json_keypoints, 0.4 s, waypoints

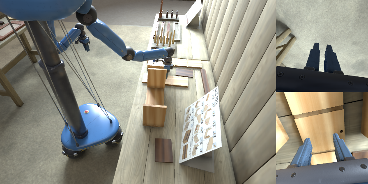R 530 -508 60, 0 0 -100, 87 49 0, 50. L 328 242 121, 12 2 -99, 0 100 2, 16. Base. Camera -513 -1069 993, 55 46 -69, 63 -77 -1
{"right": {"points": [529.7, -508.2, 179.7, 499.2, -525.1, 59.7, 560.1, -490.8, 59.7]}, "left": {"points": [313.0, 239.7, 240.1, 327.8, 259.6, 121.3, 327.8, 223.5, 120.7]}, "base": [0.0, 0.0, 0.000]}

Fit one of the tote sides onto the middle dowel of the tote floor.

{"right": {"points": [529.0, -505.7, 141.8, 498.7, -522.7, 21.7, 559.5, -488.3, 21.8]}, "left": {"points": [313.1, 239.9, 240.0, 327.9, 259.7, 121.2, 327.9, 223.6, 120.7]}, "base": [0.0, -0.1, 0.000]}
